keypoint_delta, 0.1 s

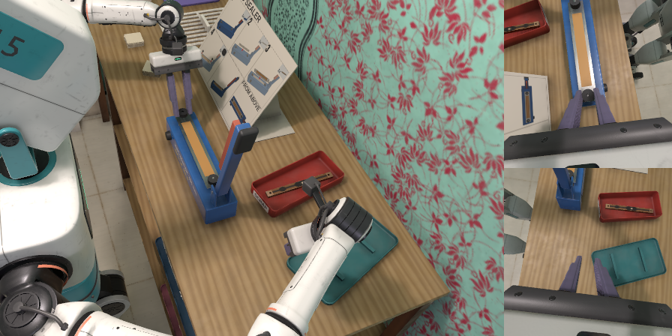R 184 864 517, -13 93 35, 93 0 36, 29. L -101 920 964, 14 93 -34, -92 0 -39, 26. Base. Camera 1028, 8 76 64, 100 -10 0

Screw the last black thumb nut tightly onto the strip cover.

R500500500 L500502500524500510476500490 B500500500
